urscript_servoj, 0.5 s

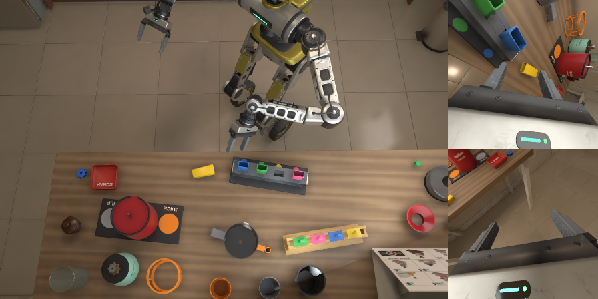R joints 100 93 -104 131 56 -42 -140, 453 -326 991, 77 16 -62, 21 -98 0, 110. L joints 72 58 -80 118 37 -81 -40, 518 270 934, 66 21 -73, 75 -29 60, 66. Torso joints 386. Base. Camera 879 595 2288, -23 -25 -94, -71 70 -1
servoj([1.7443, 1.6272, -1.8171, 2.2852, 0.9810, -0.7405, -2.4412]) # right
rq_move(0) # right
servoj([1.2639, 1.0139, -1.3959, 2.0593, 0.6442, -1.4083, -0.6923]) # left
rq_move(102) # left
set_torso([0.386])
set_base([0.000, 0.000, 0.0000])

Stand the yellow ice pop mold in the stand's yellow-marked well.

servoj([1.7439, 1.6267, -1.8177, 2.2851, 0.9796, -0.7402, -2.4401]) # right
servoj([1.1668, 0.9796, -1.2587, 1.8964, 0.7947, -1.2030, -0.2919]) # left
